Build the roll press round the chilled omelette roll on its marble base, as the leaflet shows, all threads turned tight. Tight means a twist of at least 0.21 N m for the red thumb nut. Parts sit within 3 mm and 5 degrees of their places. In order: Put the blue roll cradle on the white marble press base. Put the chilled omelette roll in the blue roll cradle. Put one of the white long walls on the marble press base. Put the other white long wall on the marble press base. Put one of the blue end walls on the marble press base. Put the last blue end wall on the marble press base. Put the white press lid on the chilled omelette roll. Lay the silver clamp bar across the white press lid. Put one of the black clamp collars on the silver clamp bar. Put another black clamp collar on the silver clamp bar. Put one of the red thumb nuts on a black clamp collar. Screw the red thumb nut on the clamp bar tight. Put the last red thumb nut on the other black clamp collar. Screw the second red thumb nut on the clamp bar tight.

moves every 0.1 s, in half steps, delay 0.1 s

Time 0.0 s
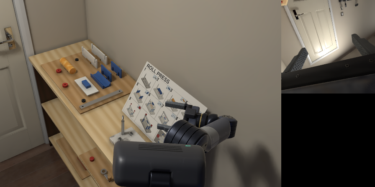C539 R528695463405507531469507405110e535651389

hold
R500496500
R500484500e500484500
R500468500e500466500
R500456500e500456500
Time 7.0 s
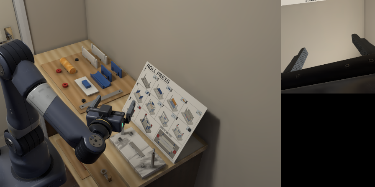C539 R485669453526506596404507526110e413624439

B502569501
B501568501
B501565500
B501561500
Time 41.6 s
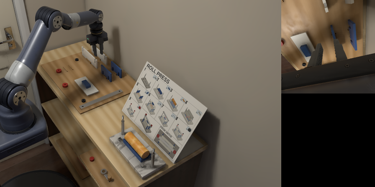C539 R449743636504600495581500558029e406656569

R450510590507500505500
R452510589507500505500
R457512580507500503500
R469520554505500503500
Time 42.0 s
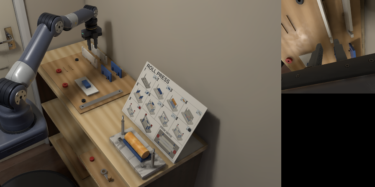C539 R439745656501600499582500558029e403669580

R481528532
R494520511
hold
hold
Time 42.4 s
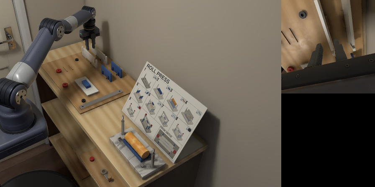C539 R435750663499600500582501558029e402678586

hold
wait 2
R501496494
hold
hold
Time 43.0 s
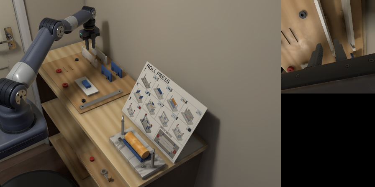C539 R435750662499600500582501558029e402677585

hold
R500514498
R499530496
R499540496
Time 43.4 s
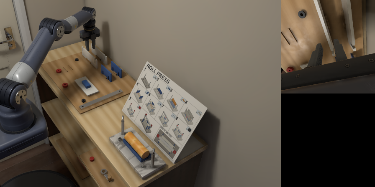C539 R436752662499600500582501558029e402677585

R500538498
R500534498502500500500
R497530496
R500522498
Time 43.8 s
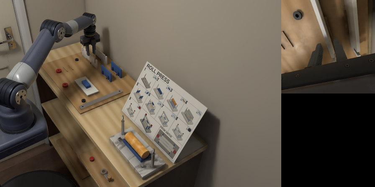C539 R436761662499600500582500558029e403680586

R500514498
R500506498
hold
R500498498500500500471
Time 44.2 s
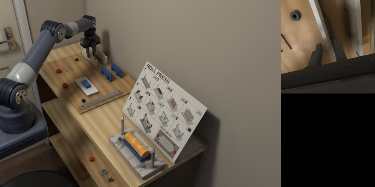C539 R435764662499600500582500558029e403681587

hold
hold
hold
hold
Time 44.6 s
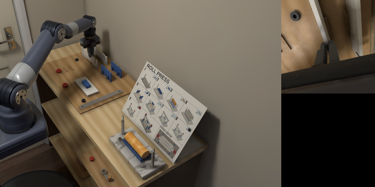C539 R435764662499600500582500558008e403682587

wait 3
R499474496
R499448496
R499432496
R501430494
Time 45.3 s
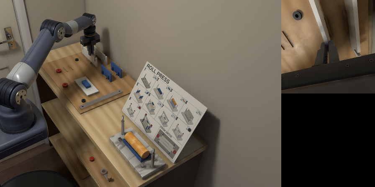C539 R435758662500600500582500558007e403679586

R506430485
R511434472
R524450447
R532468426
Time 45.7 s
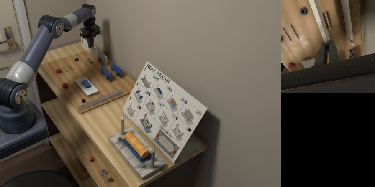C539 R437744659500600501582500558007e402672582

R541480408
R542490402
R544494399
R544494399
